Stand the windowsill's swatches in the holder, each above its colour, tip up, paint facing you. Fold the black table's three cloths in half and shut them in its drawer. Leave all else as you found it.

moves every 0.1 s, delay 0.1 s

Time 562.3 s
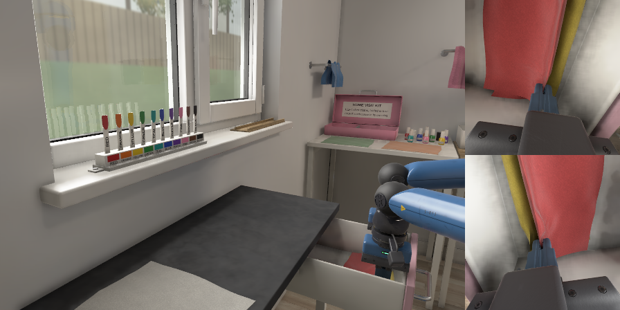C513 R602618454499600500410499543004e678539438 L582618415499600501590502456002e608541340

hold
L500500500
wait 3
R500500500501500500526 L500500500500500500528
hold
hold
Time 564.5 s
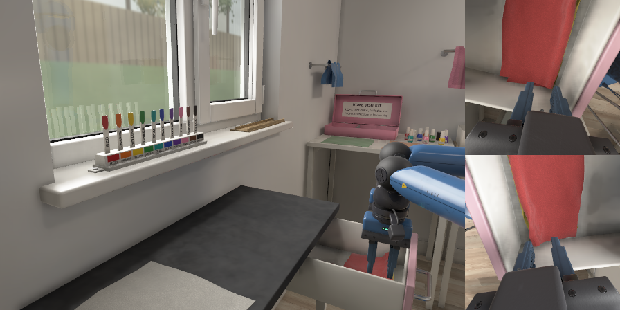C513 R600599455497600501411497545038e679539437 L580599415497600502589504455030e608541339

R484458508501503503511 L480457509501503502519
R479462511501502503500 L476461511501502503500
R477468513502502502504 L474468513501502503504
R479474512502502502500 L475474512501502502500
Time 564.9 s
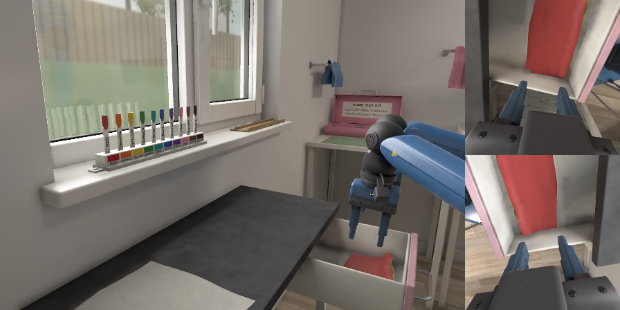C513 R592583460493600503413492548053e671541439 L570582420493600504587508452053e606542347

R483479509 L480480510501502502500
R488486506501501501500 L487486507
R492491504 L492490504
R497495502 L496495501500500501500
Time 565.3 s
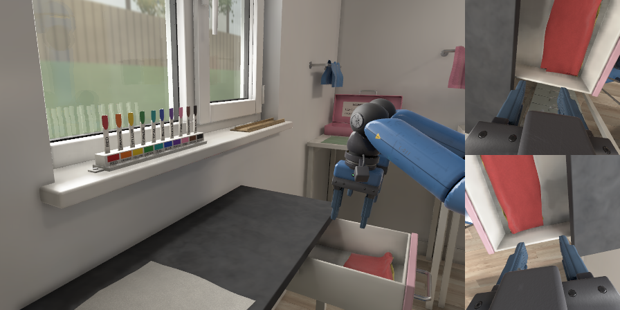C513 R586576463491600505414490549053e664541440 L563576423492600505586510451053e603542353

L499499501500500501503
R500500500
L500500500
hold
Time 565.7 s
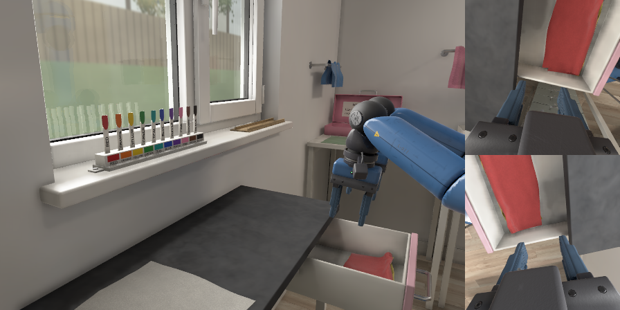C513 R585575463491600505414490549053e664541440 L562575423491599505586511450056e603541353

hold
hold
L495499497
L488498494
L480497491500500500503
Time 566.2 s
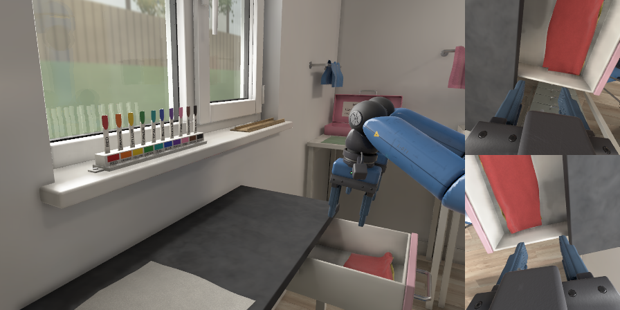C513 R585575463491600505414490549053e664541440 L561575422491599505586511450056e603541353

L473496488500500500506
L466496485
L460495482500500499503
L456495480
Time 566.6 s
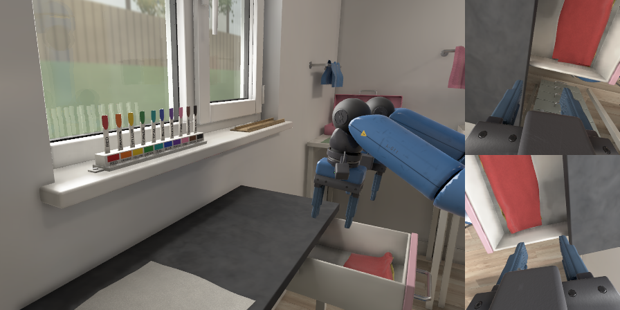C513 R585575463491600505414490549053e664541440 L548573417491599505586510450065e599541355

L454495479500500500504
L454495479499500500500
L454496479499500500504
L454499479499500500500
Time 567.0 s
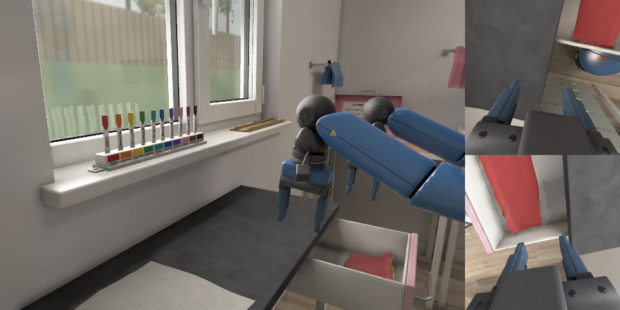C513 R585575463491600505414490549053e664541440 L527571407493600505586509450073e590540359

L454502479499500499503
L455504480499500499500
L455505480498500499504
L454506479498500499500
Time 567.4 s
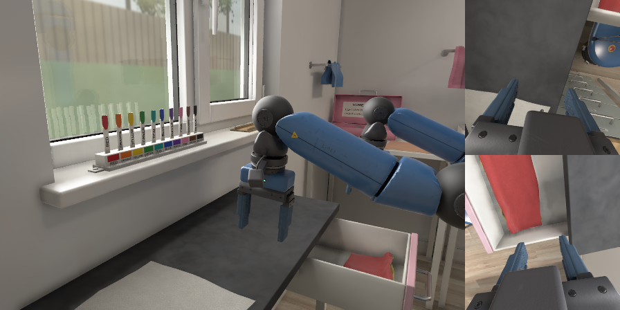C513 R585575463491600505414490549053e664541440 L507573398495600504586506450080e577536362

L455506480499500499503
L459506482499500499500
L464505484499500499500
L471503487
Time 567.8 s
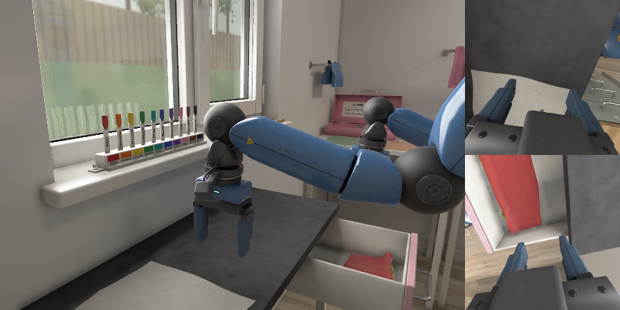C513 R585575463491600505414490549053e664541440 L488575389498600502586503450083e562530362

L478502490499500500500
L486501494
L492500497
hold
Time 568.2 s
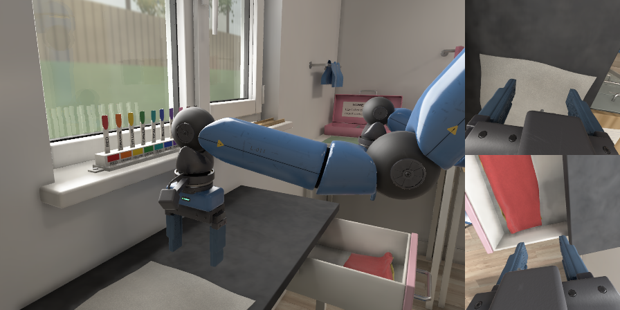C513 R585575463491600505414490549053e664541440 L479576385498600501586502450083e556526362

hold
L500500500
hold
L500501500
L499505501
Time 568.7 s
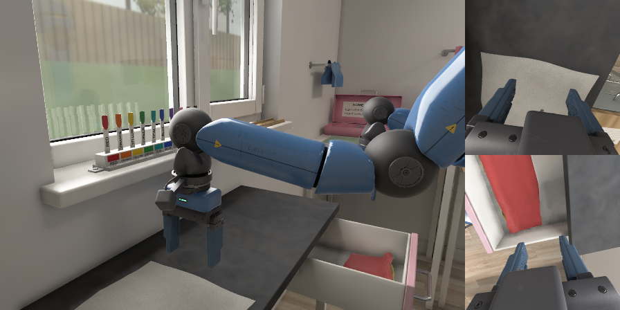C513 R585575463491600505414490549053e664541440 L479577385498600501586502450083e556526362

L499511501500499499500
L498517501
L497521501499500499500
L498521501
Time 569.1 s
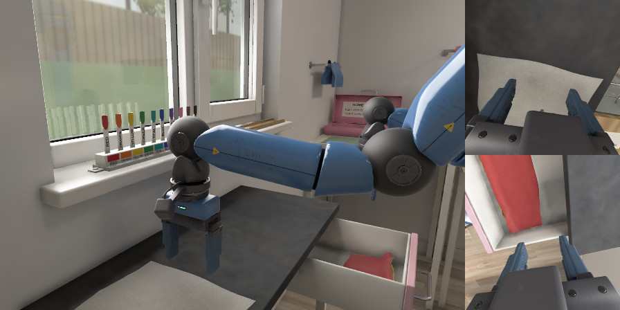C513 R585575463491600505414490549053e664541440 L478583385499600501587501451083e555525363

L498519501
L498514500500500500500
L499509500
L500504500
